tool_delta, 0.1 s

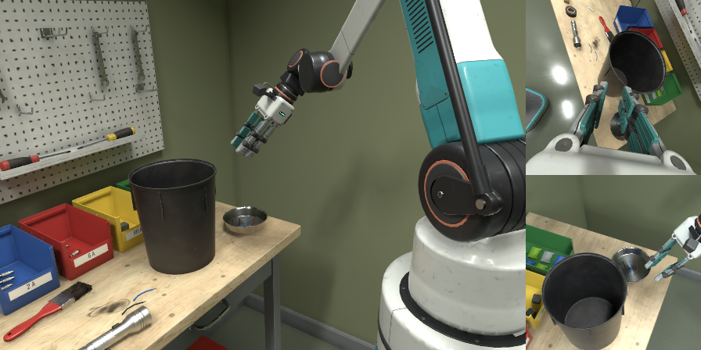R -57 308 1033, -64 77 -6, -37 -24 90, 29. Camera 658, -1 35 93, 100 3 0

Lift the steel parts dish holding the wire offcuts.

R457502521494484492500
